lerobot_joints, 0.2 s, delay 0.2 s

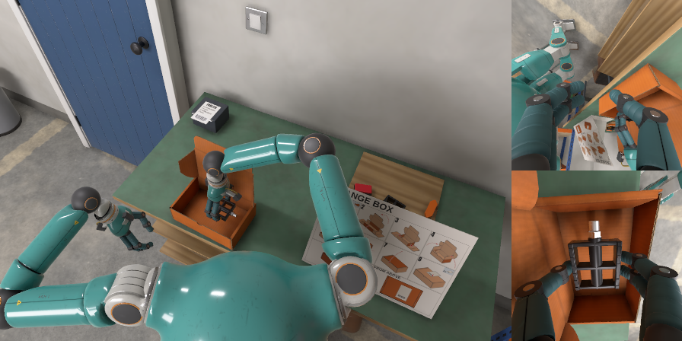R joints 128 23 -102 87 -71 66 114, 437 92 92, 0 -1 -100, -87 48 -1, 62, tips 0 -41 145, 12 38 146, -12 38 147. L joints -1 74 29 131 -73 86 35, 304 307 130, 1 -50 -87, 100 0 2, 36, tips 0 27 146, 12 -26 146, -12 -26 146. Torso joints 415. Base. Camera -242 -19 1161, 62 0 -79, 1 -100 1
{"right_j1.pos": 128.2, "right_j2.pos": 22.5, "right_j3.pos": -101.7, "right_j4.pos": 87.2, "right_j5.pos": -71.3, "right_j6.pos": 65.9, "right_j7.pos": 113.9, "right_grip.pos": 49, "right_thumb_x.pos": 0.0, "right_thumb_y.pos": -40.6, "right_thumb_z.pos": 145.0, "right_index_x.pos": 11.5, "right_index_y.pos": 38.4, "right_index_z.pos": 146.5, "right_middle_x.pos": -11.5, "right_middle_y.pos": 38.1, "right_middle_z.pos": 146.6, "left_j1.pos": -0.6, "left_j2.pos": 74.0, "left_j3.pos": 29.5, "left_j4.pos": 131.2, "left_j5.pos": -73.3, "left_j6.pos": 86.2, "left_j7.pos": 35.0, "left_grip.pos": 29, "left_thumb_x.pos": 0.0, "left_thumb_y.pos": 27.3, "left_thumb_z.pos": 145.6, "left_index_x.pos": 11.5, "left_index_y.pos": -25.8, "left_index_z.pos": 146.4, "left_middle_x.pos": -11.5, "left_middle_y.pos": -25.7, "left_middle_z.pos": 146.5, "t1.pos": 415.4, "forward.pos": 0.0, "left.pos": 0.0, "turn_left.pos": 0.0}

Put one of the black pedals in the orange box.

{"right_j1.pos": 122.8, "right_j2.pos": 19.9, "right_j3.pos": -105.6, "right_j4.pos": 86.5, "right_j5.pos": -76.6, "right_j6.pos": 60.6, "right_j7.pos": 115.8, "right_grip.pos": 37, "right_thumb_x.pos": 0.0, "right_thumb_y.pos": -11.2, "right_thumb_z.pos": 138.2, "right_index_x.pos": 11.5, "right_index_y.pos": 15.3, "right_index_z.pos": 142.3, "right_middle_x.pos": -11.5, "right_middle_y.pos": 15.1, "right_middle_z.pos": 141.7, "left_j1.pos": -0.6, "left_j2.pos": 74.0, "left_j3.pos": 29.5, "left_j4.pos": 131.2, "left_j5.pos": -73.3, "left_j6.pos": 86.3, "left_j7.pos": 35.0, "left_grip.pos": 28, "left_thumb_x.pos": 0.0, "left_thumb_y.pos": 27.6, "left_thumb_z.pos": 146.1, "left_index_x.pos": 11.5, "left_index_y.pos": -25.4, "left_index_z.pos": 146.0, "left_middle_x.pos": -11.5, "left_middle_y.pos": -25.4, "left_middle_z.pos": 146.5, "t1.pos": 415.3, "forward.pos": -0.1, "left.pos": -0.2, "turn_left.pos": 0.0}
